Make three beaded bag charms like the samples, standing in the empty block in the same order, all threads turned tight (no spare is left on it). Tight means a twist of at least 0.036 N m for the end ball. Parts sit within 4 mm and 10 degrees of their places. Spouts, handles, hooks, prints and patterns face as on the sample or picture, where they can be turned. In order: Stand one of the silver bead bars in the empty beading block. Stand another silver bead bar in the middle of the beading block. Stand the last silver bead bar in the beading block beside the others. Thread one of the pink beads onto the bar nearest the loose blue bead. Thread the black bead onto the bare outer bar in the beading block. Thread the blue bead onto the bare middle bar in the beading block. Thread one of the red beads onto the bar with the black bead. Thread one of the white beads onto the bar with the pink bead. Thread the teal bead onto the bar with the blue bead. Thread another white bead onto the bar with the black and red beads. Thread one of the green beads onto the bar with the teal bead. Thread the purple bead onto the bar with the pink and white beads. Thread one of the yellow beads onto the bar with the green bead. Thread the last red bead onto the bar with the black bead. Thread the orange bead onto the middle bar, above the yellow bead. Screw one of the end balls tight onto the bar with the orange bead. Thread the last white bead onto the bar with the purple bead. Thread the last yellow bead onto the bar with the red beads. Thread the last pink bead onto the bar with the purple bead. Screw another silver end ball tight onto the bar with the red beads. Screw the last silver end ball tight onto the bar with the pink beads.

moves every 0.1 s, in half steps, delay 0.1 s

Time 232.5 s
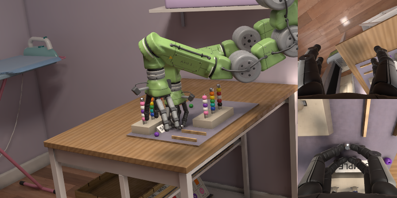C514 R515647731500600500440500420011t518487646i518514646m482508644r482492644e590567734 L498613647501600500458500591126t518574647i518426647m482426647r482574647e571575652

R506478501500490500500i500494498m500501500r500500499
R507456500500476500500i500495498r500499500
R512442499500452500500t500502499i500497499m500503501r500498501
R516440498500426500500t500503499i500496499m500502501
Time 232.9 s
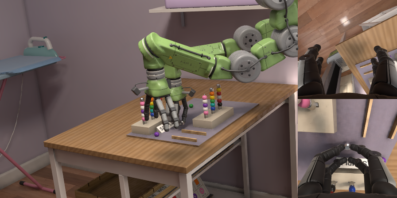C514 R516641731500600500451500413012t518487646i518514646m482508644r482492644e592567734 L498613647501600500458500591126t518574647i518426647m482426647r482574647e571575652

R519448499500412500500t500504498i500495498m500501500r500499500
R517456500500408500500i500494498m500498500r500501500
R520462500500408497500t500505498i500493497m500497499r500503499
R522462499500408497500t500505498i500492497m500497499r500503499
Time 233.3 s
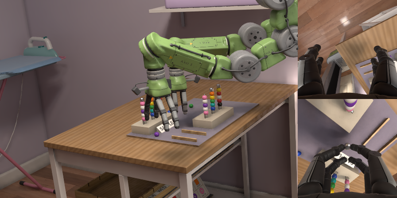C514 R519631731499600500511500401011t518487646i518515646m482509644r482491644e596564734 L498613647501600500458500591126t518574647i518426647m482426647r482574647e571575652

R523464498500408500500t500506498i500491497m500497499r500503499
R523466498500406500500t500507498m500497499r500503499
R526466499500406500500
R526468499500408497500
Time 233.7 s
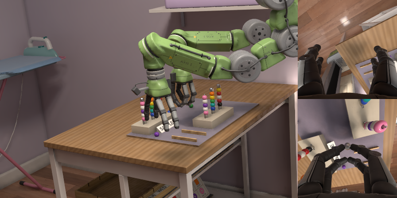C514 R523625731499600500565501424011t518487646i518514646m482507644r482493644e601561734 L498613647501600500458500591126t518574647i518426647m482426647r482574647e571575652

R527470500502408499500
R529470499500406500500
R530470498500406500500
R532472497500408497500e522488499
